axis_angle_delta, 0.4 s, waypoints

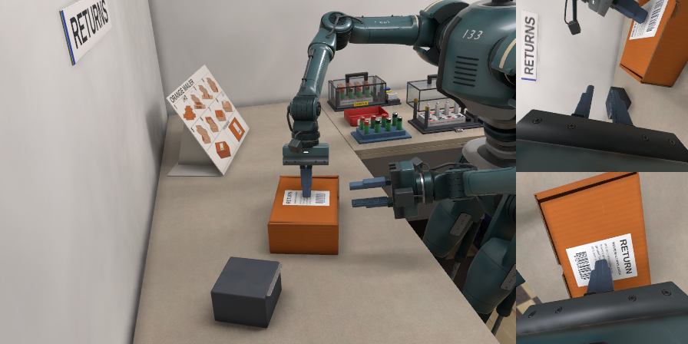R 505 40 96, 6 20 -98, 97 -26 1, 0. L 430 217 171, 96 -26 -12, -10 6 -99, 30. Base. Camera 699 1131 681, -6 -90 -43, -99 11 -8

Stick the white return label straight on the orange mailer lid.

right position: -2.8 0.8 1.0; rotation: 0.71 0.66 -0.24 0.3
left position: 0.0 0.0 0.0; rotation: -0.02 -0.33 0.94 0.1
base: 0.0 0.0 0.0
